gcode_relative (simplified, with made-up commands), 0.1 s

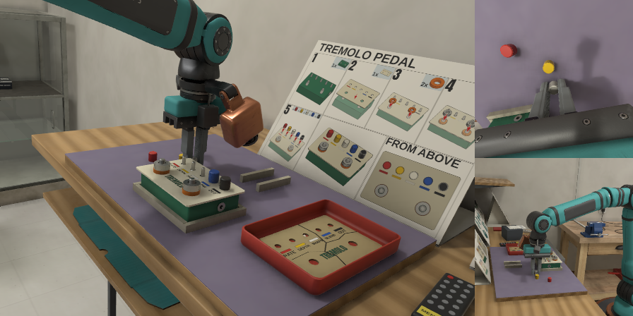R 684 271 36, 0 0 -100, 99 14 0, 15. Camera 354 -377 312, 52 78 -34, 85 -52 11

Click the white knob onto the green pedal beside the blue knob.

G91 G1 X-1.6 Y-5.1 Z10.4 A0.0 B0.0 C0.0 S0.0
